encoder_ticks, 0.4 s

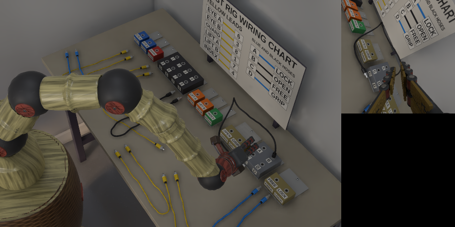R joints 17 33 36 80 101 52 -24, 783 -2 191, 65 61 -45, 64 -12 76, 13. Torso joints 312. Base. Camera 354 -866 1502, 11 62 -78, 99 -17 1
2239,2420,2459,2959,3195,2640,1776,13,312,0,0,2048

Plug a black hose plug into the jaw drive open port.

2218,2411,2432,2935,2990,2612,1682,13,312,0,0,2048
